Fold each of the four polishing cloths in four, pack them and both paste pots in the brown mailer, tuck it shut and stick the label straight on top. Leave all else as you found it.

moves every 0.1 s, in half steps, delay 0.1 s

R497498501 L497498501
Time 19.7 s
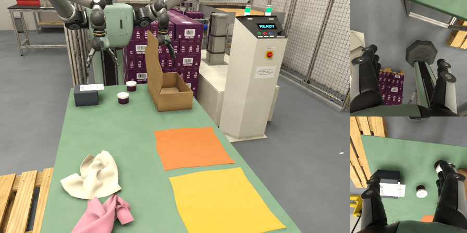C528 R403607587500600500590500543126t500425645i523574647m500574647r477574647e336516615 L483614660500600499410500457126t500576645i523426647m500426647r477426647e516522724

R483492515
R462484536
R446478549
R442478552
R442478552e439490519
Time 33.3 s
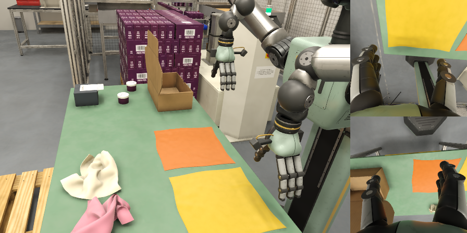C528 R551593504500600500527500404126t500425645i523574647m500574647r477574647e572515575 L570614383499600500473500596126t500576645i523426647m500426647r477426647e627522340

R481508488500480500500t500509500i500491500m500491500r500491500 L470504522500480500500t500491500i500509500m500509500r500509500
R474512485500474500500t500511500i500490500m500490500r500490500 L461508527500474500500t500490500i500510500m500510500r500510500
R469514481500470500500t500510500i500490500m500490500r500490500 L456508530500470500500t500490500i500511500m500511500r500511500
R469514481499470502500t500508500i500489500m500489500r500489500 L458508530499470502500t500492500i500511500m500511500r500511500
R471514482499472502500t500506499i500489499m500489499r500489499 L460506529499472502500t500494500i500511500m500511500r500511500
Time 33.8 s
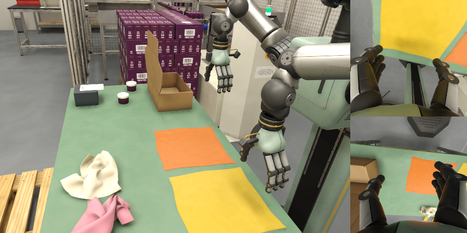C528 R544596500500600500549500413104t500438646i523560647m500560647r477560647e567515569 L559616390500600500452500588104t500563645i523441647m500441647r477441647e614521347

R470514484500472500500t500506499i500489499m500489499r500489499 L460506529500472500500t500494500i500511500m500511500r500511500
R470516484500470500500t500506500i500490500m500490500r500490500e482494469 L458506529500470500500t500493500i500511500m500511500r500511500
R468516483499470502500t500507499i500489500m500489500r500489500e484494470 L458508530499470502500t500492500i500511500m500511500r500511500
R466516482499472502500t500509499i500489500m500489500r500489500 L458508530499470502500t500491499i500511500m500511500r500511500
R468518483500472500500t500510500i500488500m500488500r500488500 L458506529500472500500t500491499i500512500m500512500r500512500
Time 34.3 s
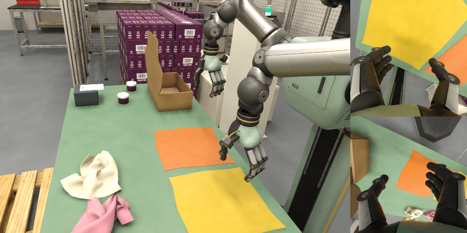C528 R535600496500600500569500427083t500445645i523545647m500545647r477545647e563514563 L549618398500600500431500573081t500555646i523455647m500455647r477455647e604522353

R466518482502470501500t500510500i500488500m500488500r500488500 L458506529500472500500t500490500i500512500m500512500r500512500
R466518482499470502500t500510500i500488500m500488500r500488500 L458508529501472503500t500490500i500512500m500512500r500512500
R465520484499472502500t500510500i500495500m500495500r500495500 L460508529501470503500t500490500i500505500m500505500r500505500
R465520484499472502500t500510500i500495500m500495500r500495500 L460506529500470500500t500490500i500505500m500505500r500505500e462508541
R464520483500470500500t500511500i500497500m500497500r500497500 L458506530500472500500t500489500
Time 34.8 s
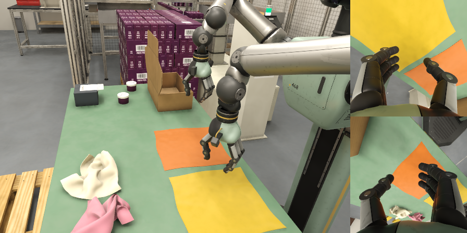C528 R524606491500600500587500451052t500460645i523529647m500529647r477529647e556516554 L536621406500600500413500549051t500541645i523471647m500471647r477471647e591525364

R464520483500470500500t500512500 L458508530499472502500t500488500
R462522483499472502500t500506499i500496499m500496499r500496499 L458508529499470502500t500496499i500503499m500503499r500503499
R462524483499472502500t500501500i500499500m500499500r500499500 L458506529499470502500t500489497i500507498m500507498r500507498
R462524483500472500500t500501500 L458506529500472500500t500498500i500500499m500500499r500500499
R461524484500472500500t500505499i500499500m500499500r500499500e472526467 L460508529500472500500t500496499i500501500m500501500r500501500
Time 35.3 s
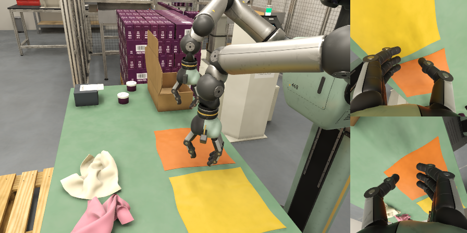C528 R514612486500600500597500474038t500470645i523525646m500525646r477525646e552518547 L524623414500600500403500525036t500530645i523476646m500476646r477476646e584528373

R462526483499470502500t500514497i500494499m500494499r500494499 L460508529499472502500t500500501i500497501m500497501r500497501
R460528482499470502500t500502500i500501500m500501500r500501500 L458508530499470502500i500498501m500498501r500498501
R457528483501472503500e476526462 L458506529499470502500
R457528483499472502500i500503501m500503501r500503501e474536464 L460506529500472500500
R457530483500470500500e476534462 L458506529500472500500
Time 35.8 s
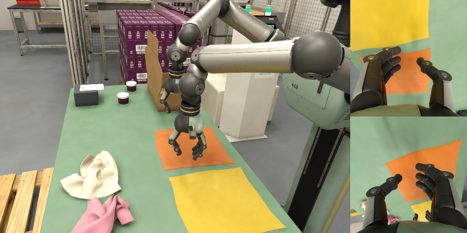C528 R502620482500600500600500502032t500475644i523524646m500524646r477524646e546524538 L512625422500600500400500498034t500527645i523475647m500475647r477475647e576534385

R459528484500472500500e479534461 L459508527499472502500
R467524487499478502500e480534468 L468506522499476502500
R478516491499484502500e486526477 L481504516500484500500
R491506494 L491498507499492502500
R501500498
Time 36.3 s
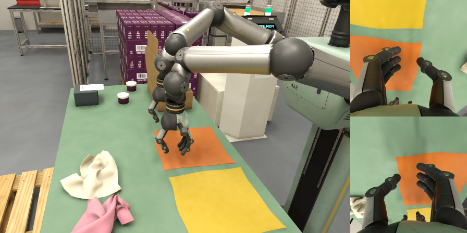C528 R492627478501600500597499525035t500473645i523526647m500526647r477526647e541532530 L502627429501600500403501476035t500527645i523475647m500475647r477475647e570540400

hold
L503498499502500501500
hold
R503498499500498500500
L507500499
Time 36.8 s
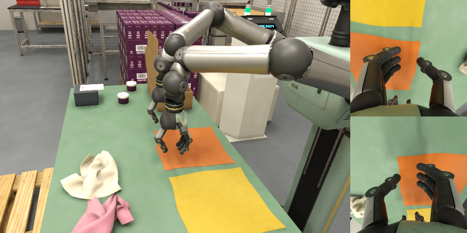C528 R491627478500600500597500525035t500473645i523526647m500526647r477526647e541532530 L502627429500600500403500474035t500527645i523475647m500475647r477475647e570540400

L507498499
hold
hold
hold
R502508501 L504508500
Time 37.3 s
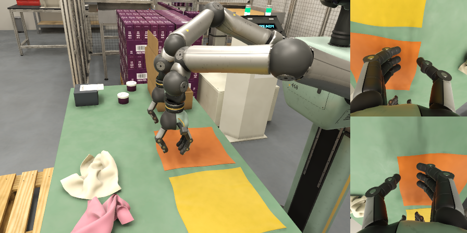C528 R492627478500600500597500526035t500473645i523526647m500526647r477526647e541532530 L502627429500600500403500474035t500527645i523475647m500475647r477475647e570540399

R502516501 L504518500
R504528501501500498500 L503528499501500498500
R504536501 L501534496
R503540503501500498500 L501538498501500498500
R501536503 L503538499501500498500
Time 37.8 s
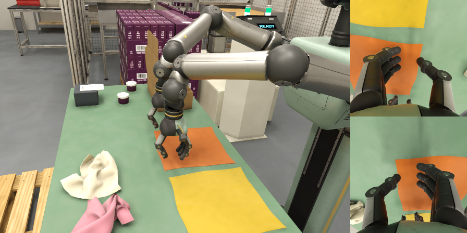C528 R492634478501600500596499526035t500473645i523526647m500526647r477526647e539535530 L502634429501600500403501474035t500527645i523475647m500475647r477475647e569543400

R504530501501500498500e488534493 L503530499
R504520501e489532496 L503520497500500500500
R504512501 L503512497
R503508499 L504510500
R503506499 L504506500
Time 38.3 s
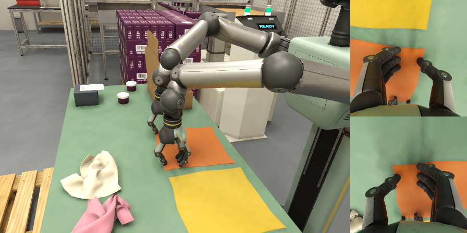C528 R491641479503600500597497526035t500473645i523526647m500526647r477526647e537542530 L501641429502600501403502474034t500527645i523475647m500475647r477475647e568549400

R503506499 L504506500
L503508499501500498500
Rt500499501 Lt500501500
L504506500
hold
Rt500500501i500498500m500498500r500498500 Lt500500501i500502500m500502500r500502500
R506506500t500504501i500495500m500495500r500495500 L507504499t500497501i500505500m500505500r500505500
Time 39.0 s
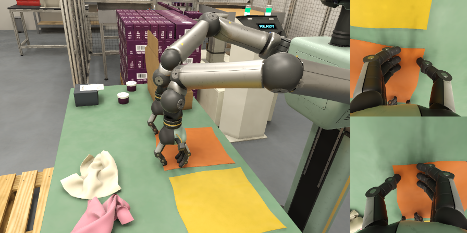C528 R491641479502600500597498526035t500473645i523526647m500526647r477526647e537542530 L501641429502600501403502474034t500527644i523475647m500475647r477475647e568549401

R508504501t500504500m500495500r500495500 L511504500
R510506502t500505500i500495500m500495500r500495500 Lt500496500i500505500m500505500r500505500
R510506502t500505500i500495500m500495500r500495500 L513504501t500496500i500505500m500505500r500505500
R510504502t500505500i500495500m500495500r500495500 L513504501t500496500i500505500m500505500r500505500
R510504502t500504500i500495500m500495500r500495500 L510504502t500496500i500505500m500505500r500505500
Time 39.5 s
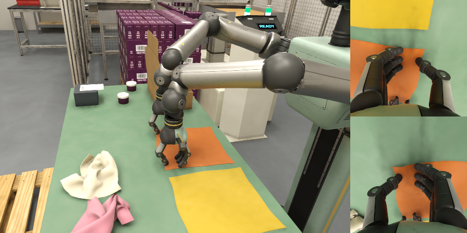C528 R492641479502600500596498526023t500478645i523519647m500519647r477519647e537542531 L503641429502600501403502474024t500523645i523481647m500481647r477482647e568548399

R510504502t500504500i500495500m500495500r500494500 L510504502t500496500i500505500m500505500r500505500
R510504502t500504500i500495500m500495500r500495500 L511504500t500496501i500505500m500505500r500505500
R510504502t500504501i500495500m500495500r500494500 L511504500i500505500m500505500r500505500
R510504502t500504501i500495500m500495500r500494500 L511504500t500496501i500505500m500505500r500505500
R508504501t500504501i500495500m500495500r500494500 L511506500t500496500i500505500m500505500r500505500
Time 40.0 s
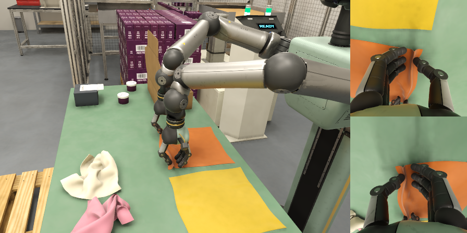C528 R494641480502600500597498526010t500484645i523512647m500512647r477511647e537541532 L504641430502600501403502474012t500518645i523488647m500489647r477489647e568548398

R508506501t500505500i500495500m500494500r500494500 L511506500t500495500i500505500m500505500r500505500
Rt500505500i500495500m500494500r500494500 Lt500495500i500506500m500505500r500505500
Rt500505500i500495500m500494500r500494500 L506504500i500506500m500505500r500505500
R504506501t500499500i500495500m500493499r500494499 Lt500496501i500506500m500506500r500505500
Ri500495500m500498499 Lt500498500i500505499m500506499r500505499
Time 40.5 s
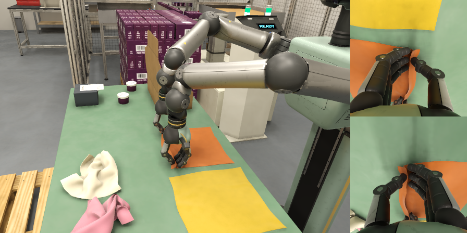C528 R495641480502600500596498526002t500487645i523506647m500507648r477504647e537541533 L505641430502600501403502474002t500513645i523495647m500494647r477495647e568548397

Rt500507498i500498499m500494498 L504506500t500489495i500506497m500508496r500506497
Rt500518492i500494496m500490495r500493496 Lt500478489i500511495m500514494r500511495
Rt500527486i500489493m500485492r500488493 Lt500471483i500514493m500518491r500513493
Rt500528484i500489494m500482491r500488493 Li500510494
hold
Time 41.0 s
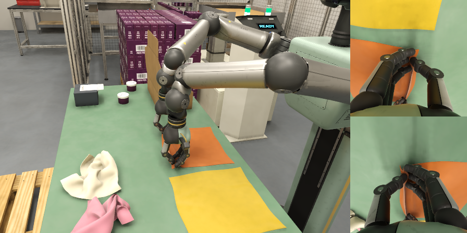C528 R495641480502600500596498526000t500489645i523498643m500507647r477496644e537541533 L505641430502600501403502474000t500511645i523507643m500494648r477504644e568548397

Ri500497499 Li500501499
Rr500493496 Lt500474485
hold
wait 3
R507496505501502503500 L508496497499500502500
R511486504500502504500 L512486498499500504500
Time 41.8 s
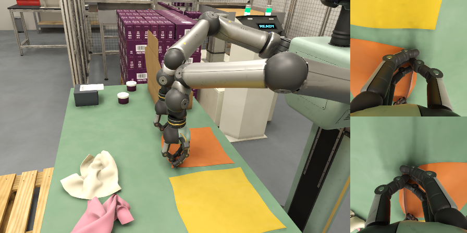C528 R495641480502600500596498526000t500492644i523491640m500509648r477494643e537541533 L505641430502600501403502475000t500509644i523512639m500492648r477505643e569547397

R516472504499500508500 L518472499497500507500
R521460506498500510500 L524460499496498509500
R526456506497502512500r500492496 L529456499497498512500
R527460507497502512500 L530460499497500514500r500508496
R529464507497500512500 L533464498497500512500m500523489
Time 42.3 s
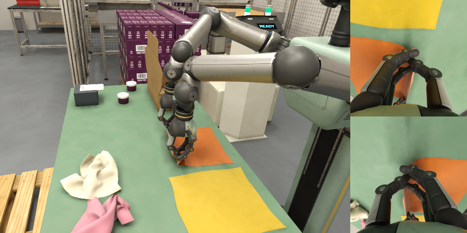C528 R500633480494600498596507526000t500494643i523491640m500510648r477495643e541536542 L510633431494600499403494475000t500506643i523512639m500490649r477504643e573540388

R534466507497500512500 L535468499497500512500
R538470509497502512500 L540472501497498514500i500501500
R541474510497502514500 L542476502495498513500e520472476
R543480511496500516500 L545480501494500515500m500524489e522464483
R543484511496500516500 L547484502496500516500e522462487
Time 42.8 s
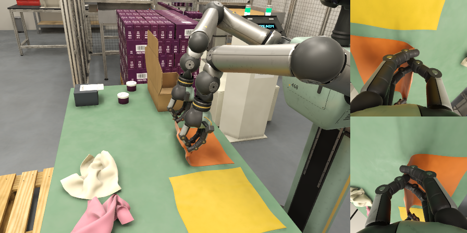C528 R508626481483598495595517526000t500494643i523491640m500510648r477494644e545532550 L518626432483598496405482475000t500506643i523512639m500490649r477504644e577534381

R537490510497502512500 L539490500497498512500e516474491
R527494509499502508500 L529494499497498507500r500509495
R513498505m500478490 L517498496499500504500
hold
hold
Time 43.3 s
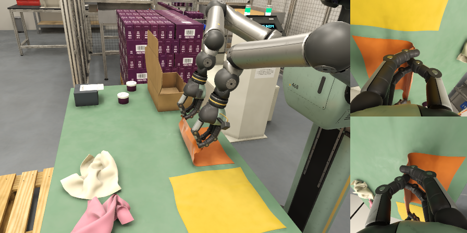C528 R515624483474596492593527525000t500494643i523491640m500510648r477495644e547531556 L526624433473596493407472476000t500505643i523513639m500490649r477504644e581528379

R503498503
R505498504
R511500504501500503500 L512500496499498502500
R519504506500502504500 L520504497499498504500
R531508508498502506500e506498507 L530508499498498506500
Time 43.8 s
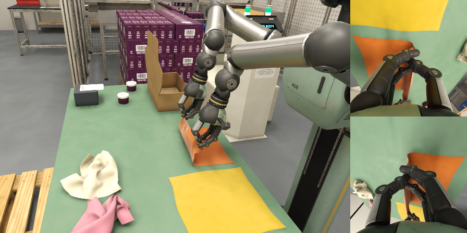C528 R516624483473596492593528526000t500494643i523491640m500510648r477495644e548531556 L527624434473596493407472476000t500505643i523513639m500490649r477504644e581528379

R539510509498500506500 L539512500498500506500
R541512510500500506500 L540514501498500506500
R540518512500502506500 L540518501498500506500
R537524510500502504500 L539522500498500506500
R535526510500502504500i500499500 L537524500499498504500
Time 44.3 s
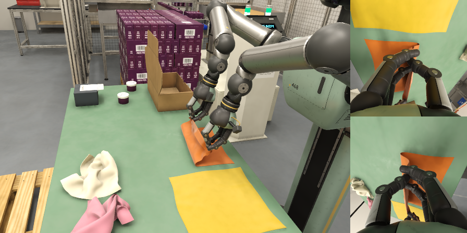C528 R526628485468594491591534524000t500495643i523491640m500510648r477495644e548532558 L537628435467594492409466476000t500505643i523513639m500490649r477504644e581529378

R535526510499500504500 L535526499499498504500
R535528510499500502500 L532528500
R532528511 L532528500e492510510
R530528510 L532526500
R527524509 L526522500
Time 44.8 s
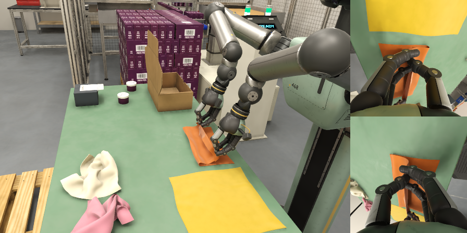C528 R535636487466593490590536524000t500495643i523490640m500510648r477495644e546535556 L545636437465593491410464476000t500505642i523513639m500490649r477504644e578531381

R519518507 L520516497
R510510506 L512508496
hold
hold
hold
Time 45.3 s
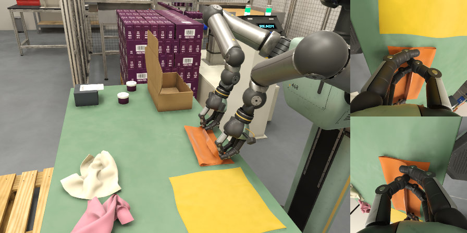C528 R538639487466594490590535524000t500495643i523490640m500510648r477495644e545537555 L548639437465593491410464476000t500505642i523513639m500489649r477504644e577532382

R503498503501502498500t500518489i500503501m500481492r500495497 L507500494499500497500t500483489i500497501m500521490r500506496
R505498504501502496500t500503497i500516505m500495496r500509501 L509500495500500496500t500498497i500483506m500507495r500492501
R507498505502500494500t500485501i500524505m500510498r500519502 L509498495502498494500t500515501i500473506m500491497r500477502
R507498505503500493500t500479502i500526504m500514498r500523502 L508498497503498493500t500522502i500471505m500487497r500473502
R507496503503500493500t500476503i500519502m500516499r500520501 L507496499503500493500t500524503m500484498r500476501
R508496501502500494500t500486502i500515502m500510500r500516501 L508496501500500494500t500514502i500484502m500490500r500487501
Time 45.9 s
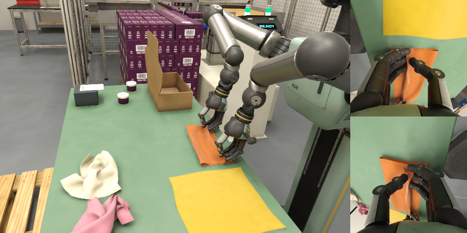C528 R539639488470595491592531525013t500486643i523510645m500516647r477510645e545537556 L549639437470595492408469475011t500514643i523491645m500484647r477487646e578533380

R508498501502500494500t500494501i500509501m500504500 L508498501500500494500t500506501i500491501r500495500
R508498501503500493500t500499500 L508498501502500494500
R508498501503500493500e501492496 L508498501502500494500
R507498499502500494500 L508498501503500493500
R506496500502500494500 L508498501503500493500
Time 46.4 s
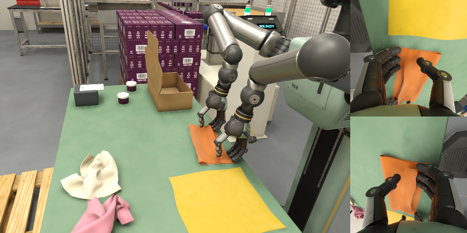C528 R541639489476597494594525525035t500473645i523525647m500526646r477525646e546535556 L551638437475597493407474475035t500527645i523475647m500475646r477474646e578533379

R506496500500500494500 L506498500500500494500
R506498500 L504498500
L504498500501500498500
hold
hold
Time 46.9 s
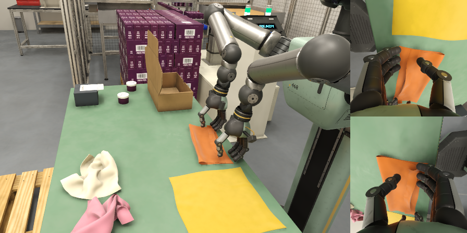C528 R542639489480598494594521525035t500473645i523525647m500526646r477525646e546535557 L552638438480598494405479475035t500527645i523475647m500475646r477474646e579533378

hold
hold
R501498498
R501498496
hold
hold
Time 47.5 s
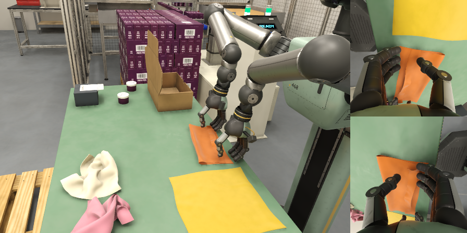C528 R542639489480598494594521525035t500473645i523525647m500526646r477525646e546535556 L552638438480598495405479475035t500527645i523475647m500475646r477474646e579533378

hold
R502494501502504494500t500503500i500497500m500497500r500497500 L500494500500502496500t500497500i500504500m500503500r500503500
R501488498504508491500t500507500i500493500m500493500r500494500 L498490499503506488500t500494500i500505500m500507500r500506500
R499484497503510486500t500510500i500490500m500490500r500491500 L494486498506508481500t500490500i500505500m500510500r500509500
R498484495504512480500t500503499i500498500m500499500r500499500 L490486498505510476500t500496500i500505500m500505500r500504500
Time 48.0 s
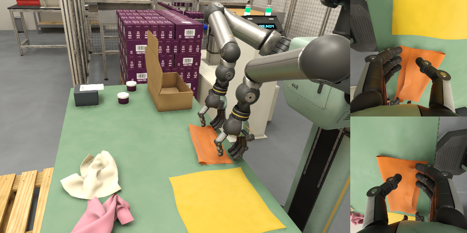C528 R542637488485599496596516522027t500477645i523521647m500522647r477522646e546534556 L552637438486599496404486478027t500524645i523479647m500479647r477478646e579533377

R498488495504514478500t500512496i500494498m500494498r500494498 L483488500505510476500t500496500i500505500m500505500r500504500
R495494496504514478500t500502500i500498500m500498500r500498500 L480494501504508480500i500502500m500500501r500501500
R490498492502510484500t500502501i500497500m500496500r500496500 L477498499503506488500t500493498i500503499m500504499r500503499
R487502488501506492500t500499502m500498501r500498501 L475502498t500499500i500502500m500501500r500500501
R492512493t500507498i500496499m500497499r500497499 L481510499i500501500
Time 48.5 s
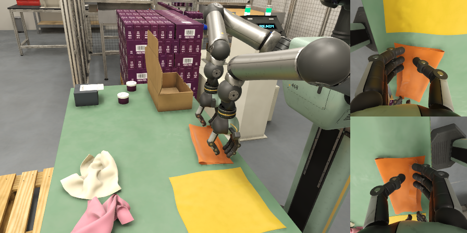C528 R540635487502600500599498511015t500483644i523516646m500516646r477516646e545535554 L546635438503600500401503485015t500517644i523484646m500484647r477483646e578535377

R497520497t500500501i500499500m500500501r500500501 L490518498t500493498i500505499m500505499r500504499
R499518497t500503499i500499500m500499500r500499500 L496520499t500500501i500501500m500501500r500501500
R501514498t500497501i500501501m500500501r500500501 L500516500t500498499i500502499m500502499r500502499e495506507
R503510499 L502510501t500502501i500499500m500498500r500501500
R503508499t500498501 L503506499
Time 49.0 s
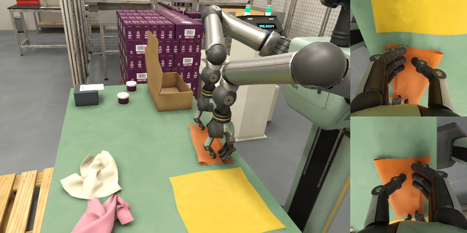C528 R538640486503600500599497511012t500485644i523514646m500515647r477515647e543537552 L543640438503600500401503485010t500515644i523487646m500487646r477485646e577537379

R503504499 L503506499i500499501
R503504499 L503504499r500500501
L503502499
hold
Lm500500501
Lt500501501
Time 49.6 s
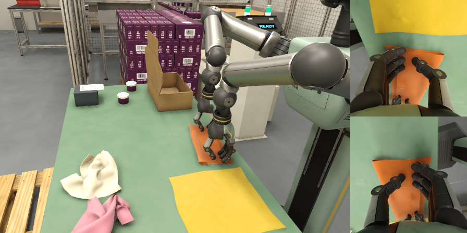C528 R538641486502600500599498511013t500484645i523514647m500514647r477515647e543538552 L543641438503600500401503485012t500516645i523486646m500486647r477486647e576538379

Li500499500
R502502501 L503502499
R502504501m500501499 L502504501
hold
Li500499501
R500504500 Lm500499500
Rm500500501 L503504499
Rt500498500i500503501m500502501r500502500 Lt500503500i500497500m500497500r500498500
R504504500t500494500i500508501m500505501r500506500 L504504500t500507501i500492501m500493501r500494500
R508504501t500489499i500512500m500510500r500511499 L506504500t500512500i500488500m500489500r500489499
R510504502t500484499i500518500m500515500r500516499 L508504501t500517500i500484500m500484500r500484500
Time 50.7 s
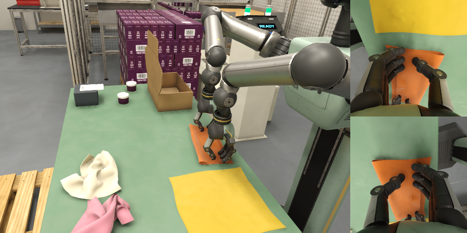C528 R539641486502600500599498511017t500482645i523516646m500516646r477517646e543538552 L544641438502600500401503485015t500517644i523483647m500484646r477484646e576538379

R510504502t500480500i500522501m500519500r500519500 L511504500t500521500i500481499m500480500r500481500
R509502499t500479499i500523500m500521500r500520500 L511502500t500524500i500480499m500479499r500480499
R509502499t500481499i500524499m500522499r500520499 L509502499t500525499i500489500m500489500r500485500
R508502501t500483499i500522499m500521499r500517499 L507502499t500524498m500494500r500493500
R508502501t500486500i500518499r500503501e501496498 L507502499t500519499m500499501r500499501
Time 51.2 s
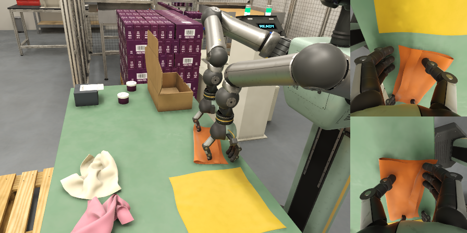C528 R541642486503600500599497511071t500457644i523546645m500545646r477545645e543539552 L546641438502600500401502485068t500546643i523460646m500460646r477459646e577538379

R509500499t500496501i500502501m500498501r500495502 L509502499t500512499i500501500
R509498499t500501501i500491501m500491501r500492501 L511500500t500505500m500501500
R509500499t500504501i500488501m500490501 L509500499t500499501r500501500
R508500501t500505501i500491501 L508500501t500495501
R510500502t500510500i500497501m500497500r500496500 L508500501t500492502
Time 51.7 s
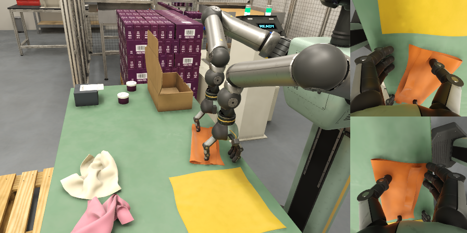C528 R542642486502600500599498511070t500453644i523543646m500541646r477540646e543538552 L547642438502600500401502485077t500555643i523460646m500460646r477460646e577538378

R511500500t500522498i500492500m500492500r500490499 L509500499t500490502
R511500500t500532494i500486499m500485499r500484498 L509500499t500489502
R509500499t500524495m500486498r500486498 L511502500t500489501
R508500501t500512498i500489499m500489499r500489499 L511502500t500489500
R508500501t500488504i500500501m500502501r500504502 L511502500t500490500
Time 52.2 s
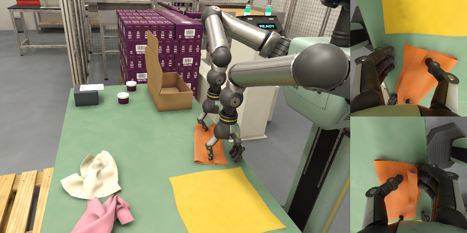C528 R544642487502600500599498511029t500481641i523530645m500528645r477525645e543538552 L549641439502600500401502485068t500546645i523460646m500460646r477460646e577538378

Rt500482504i500507501m500508501r500511502 Lt500491500
Rt500480503i500513501m500512501r500514501
Rt500481502i500515501m500510501r500511501
Rt500483501i500507500r500507500
Rt500485501i500502500 Lt500498500
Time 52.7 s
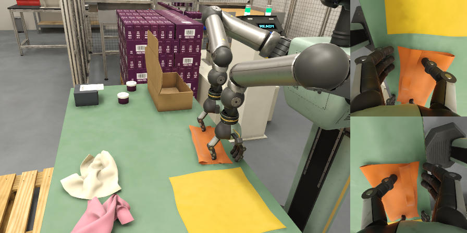C528 R545642487502600500599498511057t500463644i523541647m500537647r477537647e543538552 L550641439502600500401502485060t500538645i523460646m500460646r477460646e577538378

Rt500489500i500498500 Lt500499500
Lt500500501
Rt500496500 Lt500501500
Rt500499500
Rt500501501 Lt500502500
Rt500502501
R501496498t500503501 L503500499t500503500
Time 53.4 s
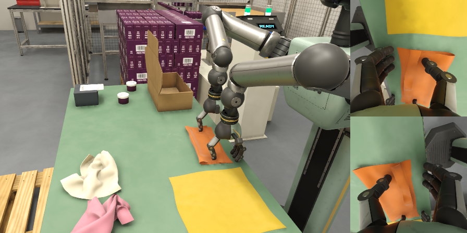C528 R545642487502600500599498511069t500452645i523540647m500539647r477540647e543538552 L550641439502600500401502485061t500539645i523460646m500460646r477460646e577538378

R499486497t500504500 L501490498
R493474497t500505500 L496478499t500503501
R482462497500498500500 L488464497500498500500
R471460497500494500500t500503500 L481460494t500501500
R458466496499494502500 L471466493499496502500
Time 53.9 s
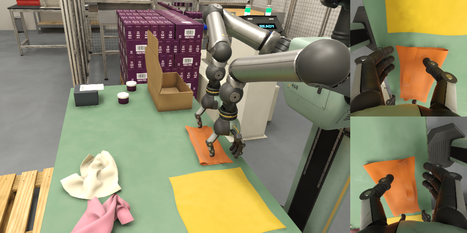C528 R541636486502600500599498512065t500457645i523540647m500539647r477540647e544535553 L548636438502600500401502484064t500542645i523460646m500460646r477460646e578535377

R452476496501494503500 L462476493
R450482495501492503500e500486485 L457480494499496502500
R448486494499492502500 L458486492499496502500
R448490496499494502500 L455490493501496503500
R454494497501496503500 L459494494
